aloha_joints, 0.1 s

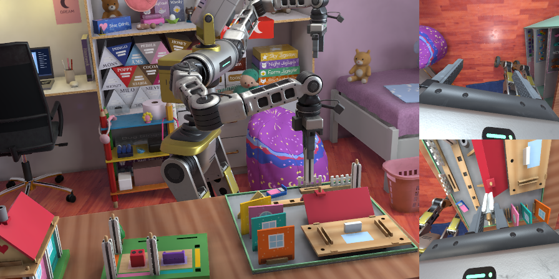R joints 80 56 -70 92 -95 101 5, 476 -317 1015, 1 0 -100, 49 -87 0, 22. L joints -5 118 15 100 119 -93 16, 363 420 1151, 0 0 -100, 0 -100 0, 110. Torso joints 439. Base. Camera 751 -1679 1608, -37 86 -36, 93 37 -6
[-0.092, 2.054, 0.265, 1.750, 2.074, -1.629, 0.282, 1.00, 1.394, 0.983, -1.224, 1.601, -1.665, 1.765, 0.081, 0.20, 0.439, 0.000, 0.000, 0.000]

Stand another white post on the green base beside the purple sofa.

[-0.091, 2.054, 0.265, 1.751, 2.073, -1.629, 0.283, 1.00, 1.378, 1.125, -1.200, 1.647, -1.633, 1.774, 0.002, 0.00, 0.439, 0.000, 0.000, 0.000]
